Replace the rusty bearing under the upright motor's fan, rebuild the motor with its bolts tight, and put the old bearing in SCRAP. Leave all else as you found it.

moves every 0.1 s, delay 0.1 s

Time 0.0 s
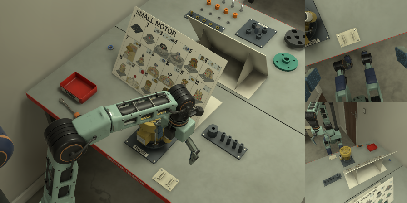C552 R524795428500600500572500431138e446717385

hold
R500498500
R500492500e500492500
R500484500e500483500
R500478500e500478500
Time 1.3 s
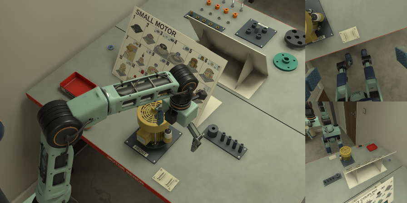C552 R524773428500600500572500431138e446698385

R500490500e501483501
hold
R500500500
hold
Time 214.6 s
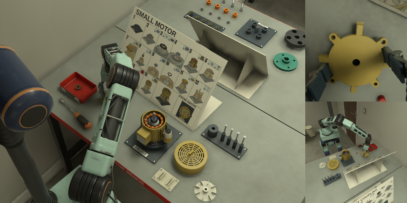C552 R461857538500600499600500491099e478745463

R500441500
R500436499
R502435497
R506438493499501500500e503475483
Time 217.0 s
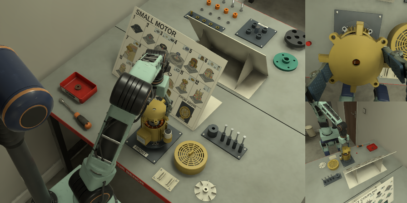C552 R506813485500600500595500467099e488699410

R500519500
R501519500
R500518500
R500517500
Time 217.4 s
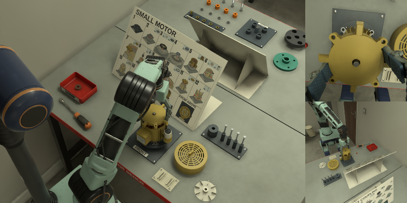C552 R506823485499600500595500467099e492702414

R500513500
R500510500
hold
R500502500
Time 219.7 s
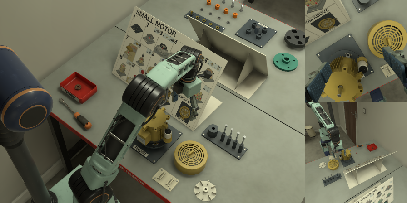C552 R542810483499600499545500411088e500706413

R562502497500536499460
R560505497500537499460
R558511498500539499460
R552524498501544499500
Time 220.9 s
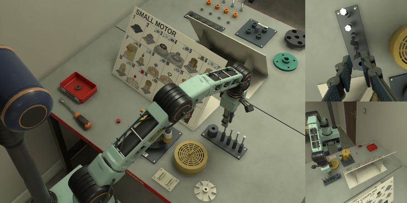C552 R581829481500600499436499423020e517730427

R500508500
R500511500
R500510499
R499507499
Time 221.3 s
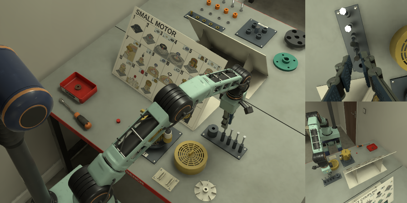C552 R581832481500600499436499423020e518731427

R500503500501500500500
hold
R500499500500500500480
hold
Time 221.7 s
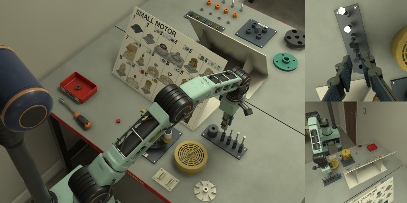C552 R581834481500600500436500423020e518731427

R500500500
hold
hold
hold
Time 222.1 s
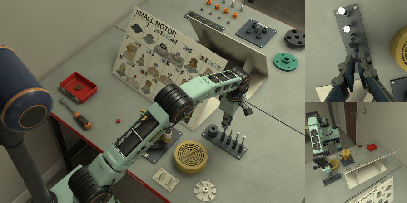C552 R580833481500600500436500423009e518731427

hold
hold
R500487500
R500473500
R500463500
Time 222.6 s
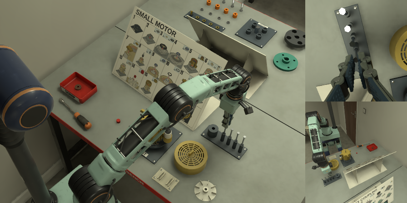C552 R581830481500600500436500423009e518730427

R500460500500497500500
R500454500500484500500e497489492
R498448500500468501500e499490489
R492444499499457501500e496488488
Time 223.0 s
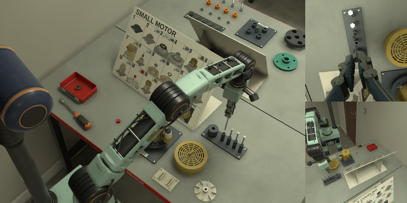C552 R580808481500600500457500410009e515724423

R484445497499452500500
R472453495500449500500
R460464494500448501500
R449477493499449501500
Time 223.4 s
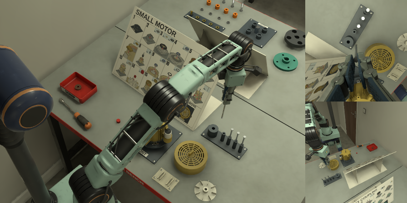C552 R571789480500600500521500402009e511716417

R441487492499451501500
R438495490499454500500
R437499490500456501500
R438500491499458502500
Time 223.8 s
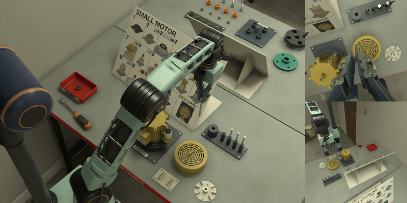C552 R547784476501600500580499440009e496701406

R438501491499458501500
R440501491499458501500
R441503491499457501500
R452506493499462501500
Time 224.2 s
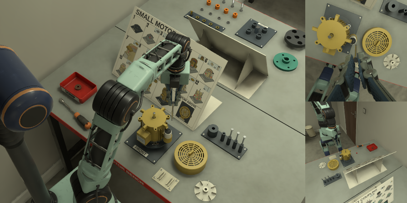C552 R517784472500600500600500508009e476692396

R465509495500470501500
R481507498500483502500
R494502499500494501500
R500500501
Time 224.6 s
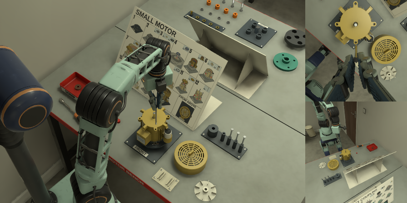C552 R507786471499600500593500536009e470690394

hold
R500501500
R500508500
R500515500
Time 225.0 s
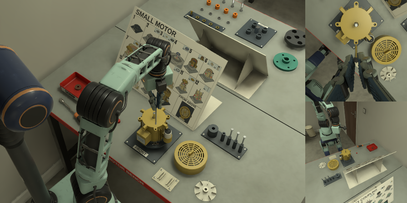C552 R507787471499600501593500536009e470690394

R500518500
R500517500
R500514500
R500511500
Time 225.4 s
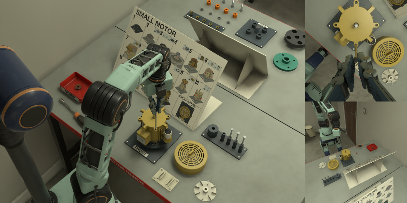C552 R507795471499600500593500536009e474691396

R500505500
hold
hold
R500500500
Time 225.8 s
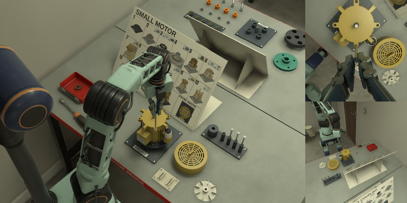C552 R507796471499600500593500536009e474691396

R500502500500496500500
R500509500500479500500e511502500
R500517500500459500500e517504501
R501521500500450501500
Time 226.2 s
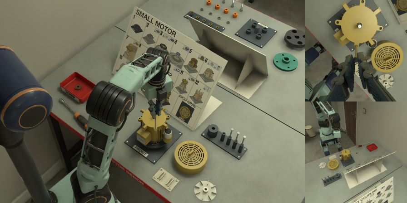C552 R507799471500600500584500554009e476692396

R500522500500447501500
R500522500500447501500
R500522501500448501500
R500521501501448501500
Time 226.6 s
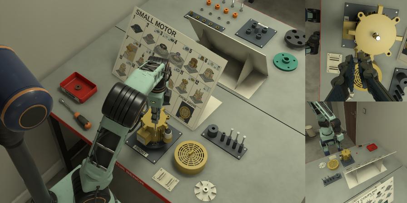C552 R507808471498600500521501598009e485694397

R501522500501447500500
R500521500501448500500e528514499
R500519501501454500500
R501514500501472500500
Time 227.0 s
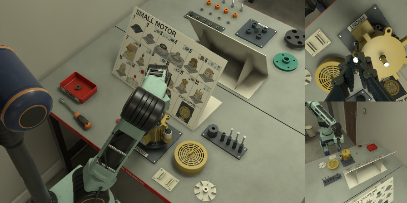C552 R507819471499600499440500580009e499701397

R500508500501490500500
R500506500500498500500
R500505501
R500503501
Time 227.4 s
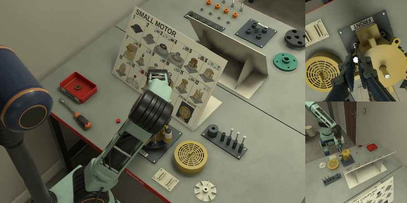C552 R507822471499600500433499574009e501702398

hold
hold
R500503501500524500500
R500503501500548500500
R500503501500556500500
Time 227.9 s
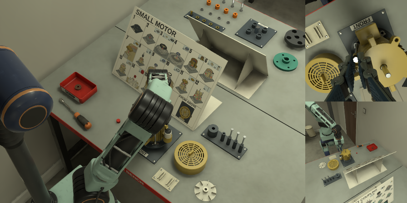C552 R507822471498600500452499588009e498701399

R500503501500557499500
R499503502499559499500
R499503502499557500500
R500502502500558500500
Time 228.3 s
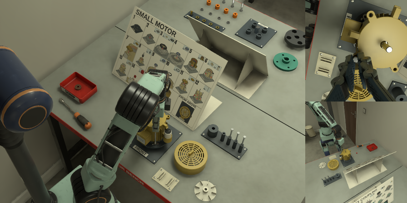C552 R507822470499600500523501597009e492698402

R500502502501557499500
R500502502500557499500
R500502503500557500500
R500502503500558500500
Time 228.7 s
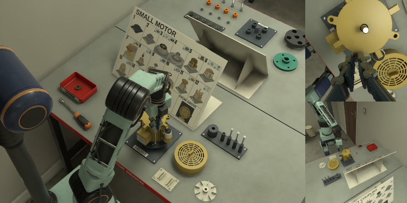C552 R507822470499600500588501548009e486697405

R500502503501558499500
R500502503501557499500
R501502503501557499500
R501502503501558500500
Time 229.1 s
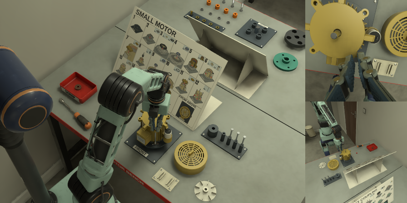C552 R507822470500600500594500466009e481696407

R501502503501558500500
R501502502501558500500
R501502502500558500500
R501502502500557499500
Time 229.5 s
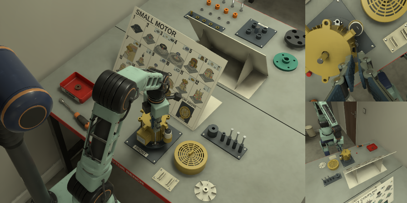C552 R507822470499600500536500407009e478695409

R501502502500558499500
R501502501501558500500
R501502501501559500500
R501502501500558500500
